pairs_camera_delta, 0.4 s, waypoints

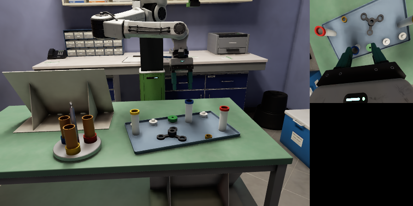R 119 -70 975, 5 100 4, -99 6 -9, 57. Base. Camera 470, -2 -93 -36

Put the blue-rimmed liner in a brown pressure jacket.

position x=+35 y=+25 z=+23 rotation rx=-0.1 ry=-0.3 rz=-0.2 | base forward=+0 left=+0 turn_left=+0.0
